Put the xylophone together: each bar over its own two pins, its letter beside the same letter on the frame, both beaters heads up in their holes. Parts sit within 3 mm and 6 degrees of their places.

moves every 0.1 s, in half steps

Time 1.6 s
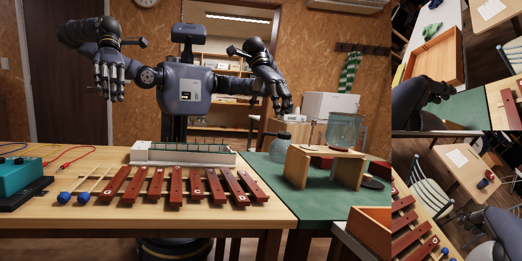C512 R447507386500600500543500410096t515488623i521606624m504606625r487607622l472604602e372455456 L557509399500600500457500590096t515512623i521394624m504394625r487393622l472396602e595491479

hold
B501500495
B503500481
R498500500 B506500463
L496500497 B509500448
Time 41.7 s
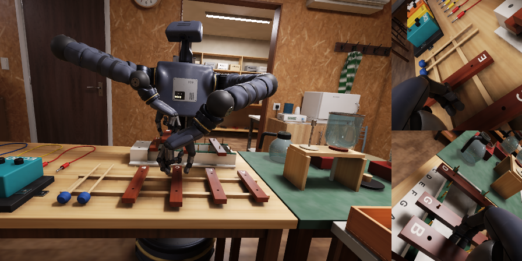C512 R477543435501600500599499511026t515526624i523567625m506567625r489542556l478541551e378470439 L493556379500600500600500509037t515479624i524428625m507427625r490460566l479461559e567490437

L502502500
R500504500500500502500 L502512500
R500508500 L500522500
R500512500 L500528502500502500500
R500514502 L500530502
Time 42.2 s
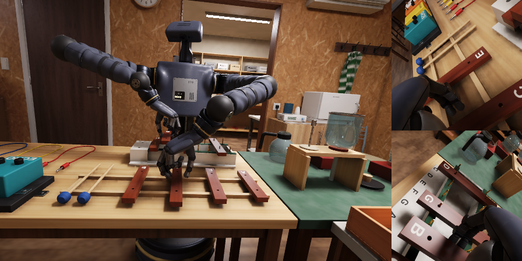C512 R477545435500600500599500511026t515526624i523567625m506567625r489542556l478541551e379470439 L494560379500600500600500509037t515479624i524428625m507427625r490460566l479461559e567493437

R500516502 L500524500
R500516500 L500516500
R500514500 L500508500
R500510500
R500506500
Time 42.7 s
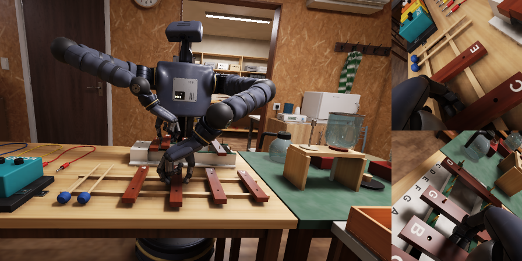C512 R477549435500600500599500511026t515526624i523567625m506567625r489542556l478541551e379472438 L494564379500600500600500509037t515479624i524428625m507427625r490460566l479461559e566496437

hold
hold
hold
Rt500508498i500497499m500496498 L500500502t500495500i500504500m500505500
Rt499500500i500499500m500499500 L500502502
Rt500498500i500502500m500502500 L500502500t500495500i500504500m500505500
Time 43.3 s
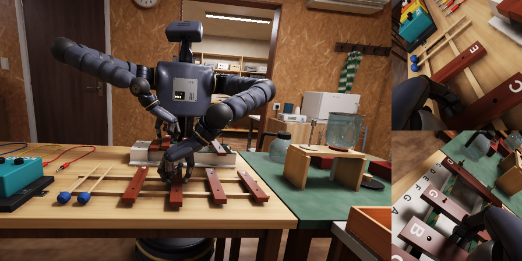C512 R477549435500600500599500511028t514525624i523568625m506568625r489542556l478541551e379472438 L494564379500600500600500509030t515475624i524431625m507431625r490460566l479461559e567496437

R500502500t500497500i500503500m500503500 Lt500495500i500504500m500505500
Rt500497500i500504500m500504500 Lt500499500i499500500m500501500
R500500500t500497500 L500498500t500493499i499502500m500503499r500500499l500500499
R500488500t500496500i500501500 L500488500t501487497i499505499m499505498r500500497l500500497
R498474500t500496500i500499500 L500468500t501484495i499507498m499507497e504476499
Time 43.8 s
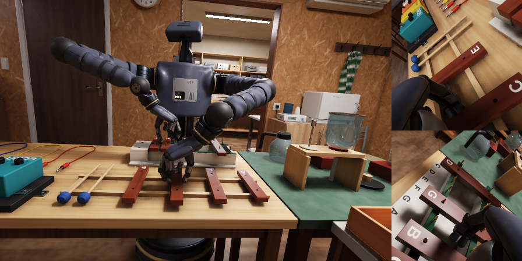C512 R477548435500600500599500511035t514522624i523572625m506572626r489542556l478541551e379472438 L494562379500600500600500509027t515474625i523432626m506432626r490460564l479461558e567495437

R497456494i500499500m500501500r500499502l500499502 L500434502m499508497r500500497e508454499
R495448480i500501500r501497503l500499504e492480513 L505406507t501484496i499509498m500510497r500500497l501499498e519442506
R491464449t501500500i500501500r500498506l500499503 L518398526m500509497l501499498e541436517
R485486417500502500500r500499504l501499505 L535408548r500500497l501499498e562440528
R482498395r500500503 L554444575r500500497l500500498e587454545
